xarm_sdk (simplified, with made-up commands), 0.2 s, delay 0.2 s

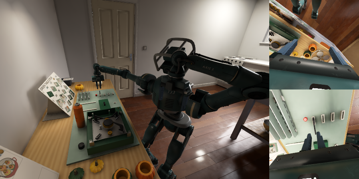R 292 -634 124, 0 1 -100, -94 33 1, 18. L 308 171 327, 0 0 -100, 0 100 0, 110. Base. Camera 777 419 618, -62 -67 -42, -74 67 2
right.set_servo_cartesian([292.1, -633.6, 124.3, 179.5, 0.6, -109.3])
right.set_gripper_position(143)
left.set_servo_cartesian([308.3, 170.9, 326.6, -180.0, 0.0, -180.0])
left.set_gripper_position(850)
base.move(0.0, 0.0, 0.0)

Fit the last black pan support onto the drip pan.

right.set_servo_cartesian([276.8, -662.1, 95.4, 179.8, 0.3, -112.5])
left.set_servo_cartesian([308.6, 170.8, 326.8, -179.9, 0.0, -179.9])
